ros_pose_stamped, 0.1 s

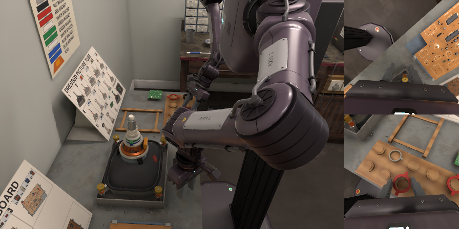R 201 -274 55, 48 25 -84, 47 -88 1, 50. L 254 282 160, 0 0 -100, 76 66 0, 38. Base. Camera 322 775 834, -3 -79 -61, -100 3 2
right_pose: {position: {x: 0.2008, y: -0.2738, z: 0.0548}, orientation: {x: -0.930, y: -0.233, z: -0.276, w: 0.066}}
right_gripper: {position: 0.0504}
left_pose: {position: {x: 0.2536, y: 0.2817, z: 0.1598}, orientation: {x: 0.415, y: 0.910, z: -0.002, w: 0.000}}
left_gripper: {position: 0.0378}
base: {forward: 0.0000, left: 0.0000, turn_left: 0.000}

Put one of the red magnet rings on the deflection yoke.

right_pose: {position: {x: 0.2161, y: -0.2501, z: 0.0924}, orientation: {x: -0.912, y: -0.298, z: -0.270, w: 0.085}}
right_gripper: {position: 0.0404}
left_pose: {position: {x: 0.2536, y: 0.2818, z: 0.1599}, orientation: {x: 0.415, y: 0.910, z: -0.003, w: 0.000}}
base: {forward: 0.0000, left: 0.0001, turn_left: 0.000}
